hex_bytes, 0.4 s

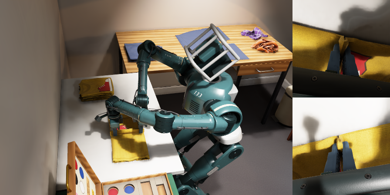R 7 1072 1046, -1 100 -2, 19 -2 -98, 7. L -132 1072 1021, 1 100 -2, -18 2 98, 7. Base. Camera 1100, 2 63 78, 100 -4 0

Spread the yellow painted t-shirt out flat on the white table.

7F48026CE800800800F358027F86D0800800800F52800800800
